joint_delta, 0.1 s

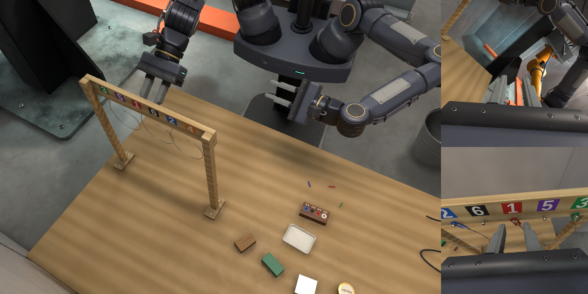R joints -26 36 -28 74 -27 21 26, 723 -217 328, 82 -9 -57, -10 -99 1, 30. L joints 41 66 70 81 8 65 -47, 513 42 278, -17 -98 -7, -70 7 71, 26. Torso joints 501. Camera 1157 190 979, -50 -24 -83, -40 92 -3

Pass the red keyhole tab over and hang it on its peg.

R496495496508498497502500 L500500500500500500500500
